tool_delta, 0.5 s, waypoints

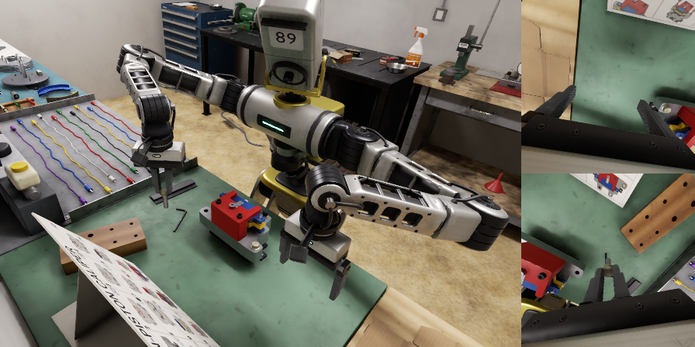R -211 501 660, 0 100 0, -100 0 -2, 17. L 124 516 425, 1 100 0, -73 0 68, 110. Base. Camera 664, 3 56 83, 100 -6 0

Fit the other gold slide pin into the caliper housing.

R471404514501499498493 L500500500 B500500500
